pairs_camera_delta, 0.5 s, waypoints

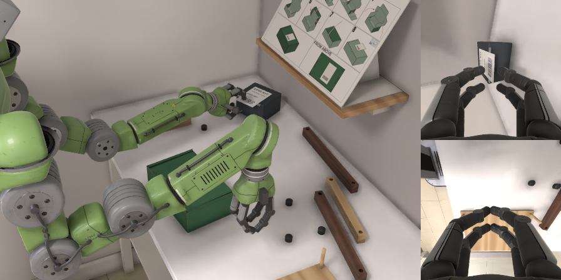R 97 195 1332, 0 81 59, 91 -25 35, 0, tips 18 -7 146, 18 6 147, -18 5 146, -18 -7 146. L 91 -131 1909, 59 -7 81, -28 92 28, 21, tips 19 19 146, 18 -19 147, -18 -19 147, -18 19 147. Base. Camera 1125, 0 -81 -59

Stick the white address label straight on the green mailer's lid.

R: position x=-4 y=-1 z=-3 rotation rx=+0.1 ry=+0.1 rz=-0.2 thumb thumb_x=+0 thumb_y=+2 thumb_z=-2 index index_x=+0 index_y=-4 index_z=-2 middle middle_x=+0 middle_y=-5 middle_z=-2 ring ring_x=+0 ring_y=+4 ring_z=-2 | L: position x=+4 y=+0 z=+6 grip=-2 thumb thumb_x=+0 thumb_y=+0 thumb_z=+0 index index_x=+0 index_y=+1 index_z=+0 middle middle_x=+0 middle_y=+0 middle_z=-1 ring ring_x=+0 ring_y=+0 ring_z=-1
